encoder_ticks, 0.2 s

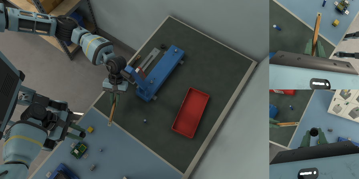R joints 104 21 -120 125 -142 88 -70, 428 -98 176, 69 -12 -71, 2 -98 18, 26. L joints 61 25 -57 68 -93 71 -66, 528 89 84, -3 -61 -79, -100 6 -1, 15. Torso joints 510. Base. Camera 709 -216 1055, -9 37 -92, 99 14 -4
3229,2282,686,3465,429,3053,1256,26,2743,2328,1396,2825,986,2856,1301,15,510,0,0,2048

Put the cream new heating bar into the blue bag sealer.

3228,2280,687,3465,430,3054,1256,0,2742,2329,1397,2826,987,2856,1301,0,510,4,28,2034
